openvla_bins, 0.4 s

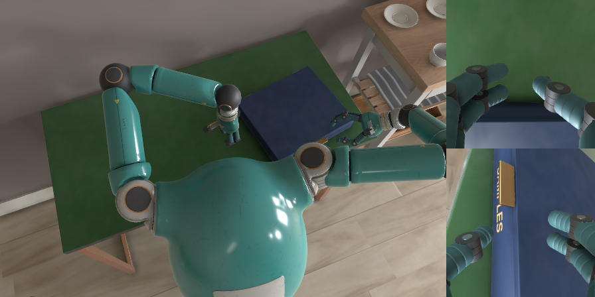R 410 -62 1213, -80 18 58, -40 -87 -28, 50, tips 0 -34 145, 12 33 147, -12 33 147. L 11 -46 1139, -1 40 92, -51 -79 34, 22, tips 0 20 146, 12 -19 147, -12 -19 147. Base. Camera 1151, -2 -44 -90

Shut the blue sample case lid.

165 93 105 128 128 128 101 128 128 128 128 128 128 128 128 128 128 128 128 128 128 128 46 128 128 128 128 128 128 128 128 128 128 128 128
